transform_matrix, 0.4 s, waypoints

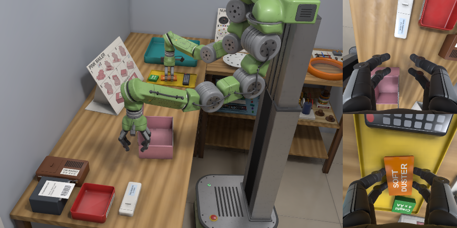R 408 -514 19, 0 0 -100, -2 100 0, 54, tips 18 -35 146, 18 35 146, -18 35 146, -18 -35 146. L 547 351 178, 0 0 -100, 100 -3 0, 42, tips 18 29 147, 18 -29 147, -18 -29 146, -18 28 147. Base. Camera 441 1423 1070, -2 -82 -57, -100 1 3
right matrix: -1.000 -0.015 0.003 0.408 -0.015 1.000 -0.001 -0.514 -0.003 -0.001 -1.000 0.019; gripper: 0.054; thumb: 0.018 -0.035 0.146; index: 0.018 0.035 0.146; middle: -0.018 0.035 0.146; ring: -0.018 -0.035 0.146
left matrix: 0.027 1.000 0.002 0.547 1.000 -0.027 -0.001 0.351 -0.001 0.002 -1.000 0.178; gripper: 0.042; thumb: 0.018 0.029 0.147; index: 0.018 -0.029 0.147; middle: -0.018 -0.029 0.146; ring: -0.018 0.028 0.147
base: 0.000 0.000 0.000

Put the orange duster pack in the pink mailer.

right matrix: -1.000 -0.015 0.003 0.408 -0.015 1.000 -0.003 -0.500 -0.003 -0.003 -1.000 0.101; gripper: 0.039; thumb: 0.018 -0.025 0.144; index: 0.018 0.019 0.143; middle: -0.018 0.018 0.143; ring: -0.018 -0.018 0.143
left matrix: 0.028 1.000 0.002 0.546 1.000 -0.028 0.000 0.351 0.000 0.002 -1.000 0.178; gripper: 0.043; middle: -0.018 -0.030 0.146
